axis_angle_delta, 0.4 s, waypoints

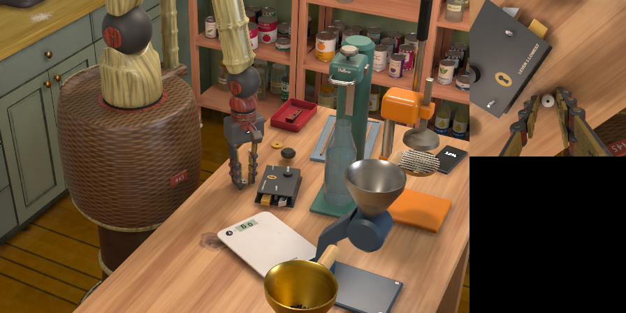R 357 89 22, 0 1 -100, -37 -93 -1, 28. Camera 1482 -1096 1116, -59 61 -53, 72 70 -1

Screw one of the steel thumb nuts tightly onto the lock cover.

position: 0.0 0.0 0.0; rotation: 0.63 -0.77 -0.10 0.1; gripper: 1.1
